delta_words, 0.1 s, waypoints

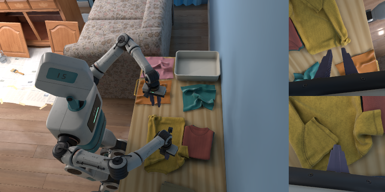R -29 1456 628, 0 100 0, 86 0 -51, 0. L -74 1286 902, 0 100 0, -94 0 34, 28. Base. Camera 1493, -9 79 60, 99 11 0

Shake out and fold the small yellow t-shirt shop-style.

R left 3 up 9 cw 1 open 4 L left 6 down 14 away 9 cw 8 B500500500
